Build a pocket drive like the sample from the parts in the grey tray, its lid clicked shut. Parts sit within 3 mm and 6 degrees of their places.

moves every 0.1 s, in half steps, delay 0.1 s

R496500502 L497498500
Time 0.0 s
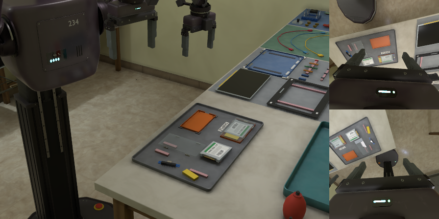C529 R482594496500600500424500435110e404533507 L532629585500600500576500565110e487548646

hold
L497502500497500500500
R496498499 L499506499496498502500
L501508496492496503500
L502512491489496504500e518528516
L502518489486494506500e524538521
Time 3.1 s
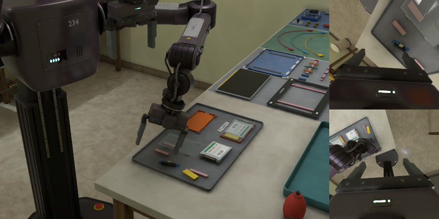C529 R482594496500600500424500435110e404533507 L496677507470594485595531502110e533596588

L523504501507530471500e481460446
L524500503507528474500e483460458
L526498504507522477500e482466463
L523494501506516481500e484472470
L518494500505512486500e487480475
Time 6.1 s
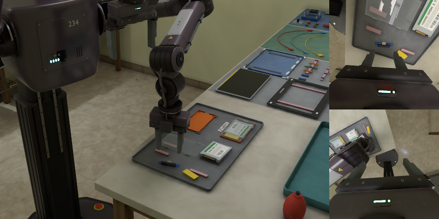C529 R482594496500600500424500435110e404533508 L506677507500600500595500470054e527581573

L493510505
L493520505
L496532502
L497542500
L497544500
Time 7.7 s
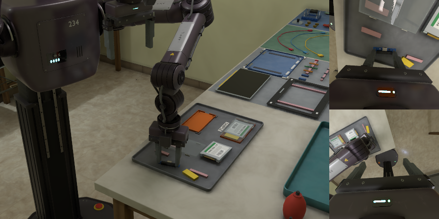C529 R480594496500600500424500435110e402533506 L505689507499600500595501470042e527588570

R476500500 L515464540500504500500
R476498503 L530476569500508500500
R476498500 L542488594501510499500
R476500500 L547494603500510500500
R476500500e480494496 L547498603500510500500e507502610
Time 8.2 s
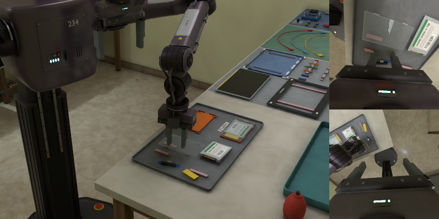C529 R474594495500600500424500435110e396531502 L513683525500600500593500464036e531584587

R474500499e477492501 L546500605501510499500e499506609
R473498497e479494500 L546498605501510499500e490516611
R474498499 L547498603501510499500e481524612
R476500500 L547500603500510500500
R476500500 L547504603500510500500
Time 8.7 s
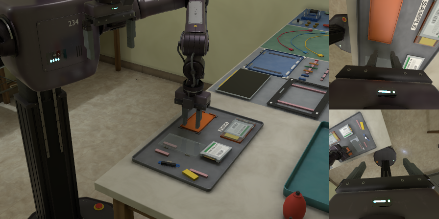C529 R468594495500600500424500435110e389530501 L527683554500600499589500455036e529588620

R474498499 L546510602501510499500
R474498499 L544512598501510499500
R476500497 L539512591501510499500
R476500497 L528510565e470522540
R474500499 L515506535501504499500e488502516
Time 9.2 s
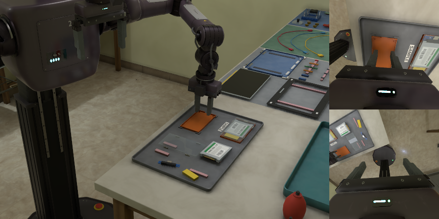C529 R462594495500600500424500435110e384529499 L539687580500600499585500447036e516602646

R474500496 L505502512
R477500496
R482498500
R487498502
hold
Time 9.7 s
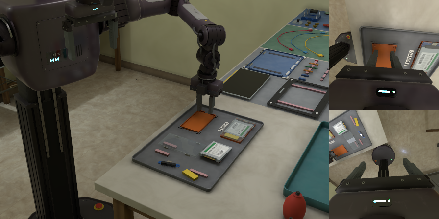C529 R457594494500600500424500435110e379529497 L541687583500600500584500446036e514602649

L499498501
hold
hold
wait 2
R494498500
R493498502
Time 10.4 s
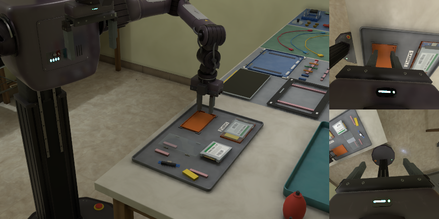C529 R457594494500600500424500435110e378529496 L541687583500600500584500446036e514602649

hold
hold
hold
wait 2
Re504502501 Le505488494
hold
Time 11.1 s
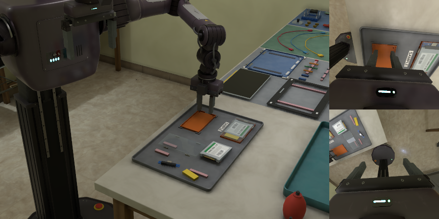C529 R456594495500600500424500435110e378529496 L541687583500600500584500446036e514602649

L496498499
Re506500502 Le505490494
hold
hold
Re504500501 Le504492496
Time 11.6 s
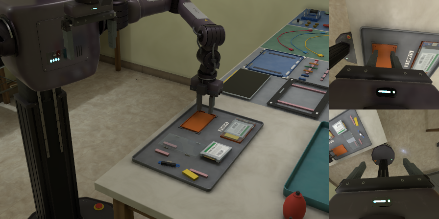C529 R456594495500600500424500435110e378530497 L541687583500600500584500446036e514600648

hold
hold
Le504492493
Re504500501 Le504488496
hold
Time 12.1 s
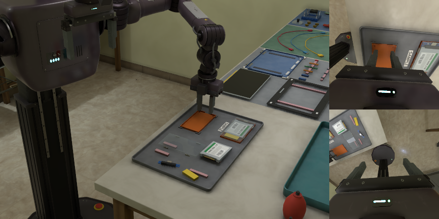C529 R456594495500600500424500435110e378530497 L541687583500600500584499446036e515598648

hold
Re504500501 Le504492496
hold
Le502492494
hold
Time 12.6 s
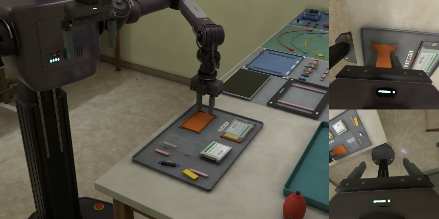C529 R456594495500600500424500435110e378529497 L541687583500600500584500446036e515595648

Re504500498 Le505488494
hold
Le502488494
Le502484494
Le504484493
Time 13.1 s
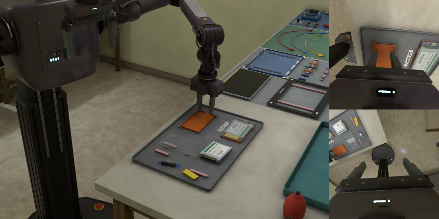C529 R456594495500600500424500435110e378529496 L541687583500600500584500446036e515592647

Le504482493
Le504476490
Le505474486
Le503470487
Le504462480
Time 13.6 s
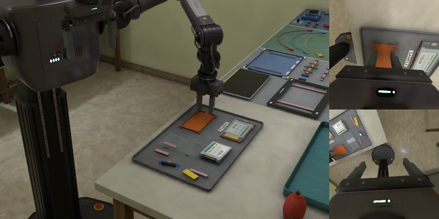C529 R456594494500600500424500435110e378530497 L541687583500600500584500446036e516585644

Le504456474
Le504454471
L497492500500500500518e502454470
L496484502e497462479
L491474492500498500500e495474488
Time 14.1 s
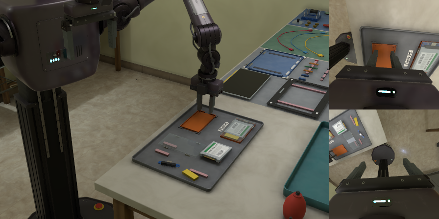C529 R456594494500600500424500435110e378529497 L541686583500600500584500446036e517572638

L486466474500496500500e501486490
L476468449500494500500e513502482
L460478422500492500500e529508459
L453490405500490500500e537498426
L450496397500490500500e535482400
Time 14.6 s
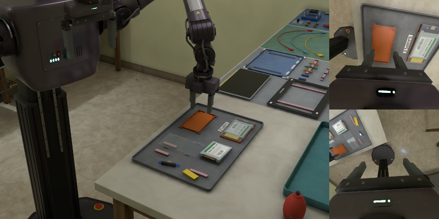C529 R456594495500600500424500435110e378530497 L535680569500600500587500451054e519569632

R496500499 L448498393500490500500
L447498394499490501500
L448498395497490500500e510496392
L448498395497488500500e505502395
L448502395499488501500e496504390
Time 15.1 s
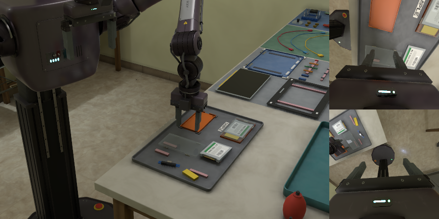C529 R456594494500600500424500435110e378529497 L521680540500600501592500460054e525565602

L450508394500490500500e495518391
L450516397499492499500e506556409
L463516427497492500500e514568445
L484506470e509542478
hold
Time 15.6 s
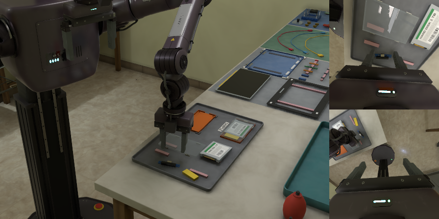C529 R456594494500600500424500435110e378529497 L509683515500600501595500468054e526574577

hold
hold
hold
hold
R497506500e501506501
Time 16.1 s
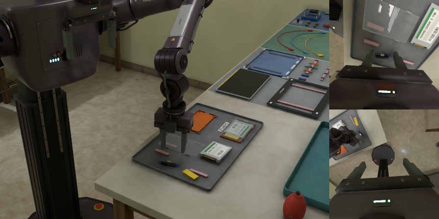C529 R456594494500600500424500435110e378529497 L509683515500600500595500468054e527576577

R496512502e501514501 Le497508500
R496518502e504520501 Le497510503
R499524501e504526501 L497496500e497514503
R497530500e506532500 Le496518504
R497534500e506536500 Le495520506
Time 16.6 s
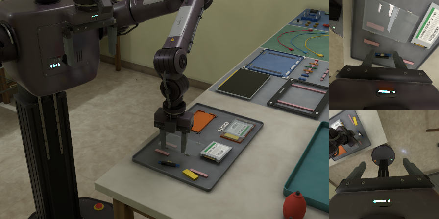C529 R456599494500600500424500435110e378534497 L509683515500600500595500468054e526578579

R497536500e504538501 Le495520506
R496538502e503540500 Le495522506
R497538503e503540500 Le495524506
R497538503e506540500 Le495524506
R497536500e504538501 Le493522505
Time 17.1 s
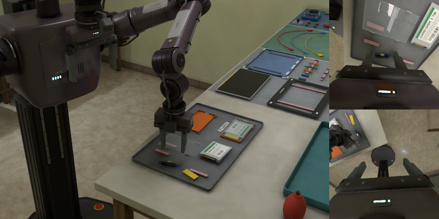C529 R456610494500600500424500435110e378544497 L509683515500600500595500468054e525583582

R497532500e504536501 Le495520503
R497526500e503530500 Le495518503
R497522500e504524498 L499500501e494516500
R496518502e504518498 Le497512497
R497512503e504512498
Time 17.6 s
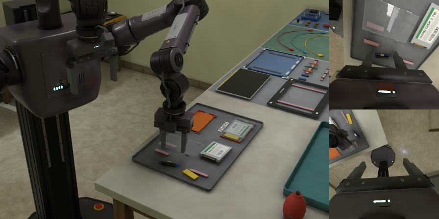C529 R456618494500600500424500435110e378553497 L509683515500600500595500468054e524588584

hold
R497500500
hold
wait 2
L500500506 B500499499
L505498512500498500500 B501497496
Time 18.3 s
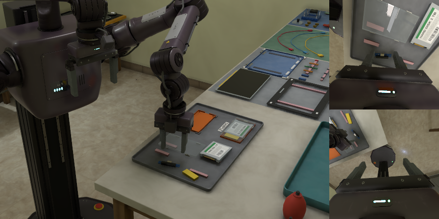C529 R456619494500600500424500435110e378554497 L510683515500600500595500468054e524589585

L511498521 B502495493
L514500529501496499500 B502493490
L518500537501494499500 B502490486
L521498543500494500500 B503488484
L526498549500492500500 B504487482
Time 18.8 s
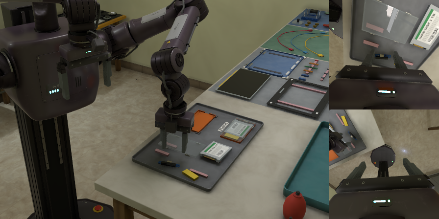C529 R451619489500600500421500438110e373554495 L510683516500600500595500468054e523590585

L530498553500492500500 B504487481
L530498556500492500500 B503486480
L529498555500492500500e509522556 B503486480
L526498555501492499500e507524552 B504486480
L526498549501492499500e504522546 B504487482
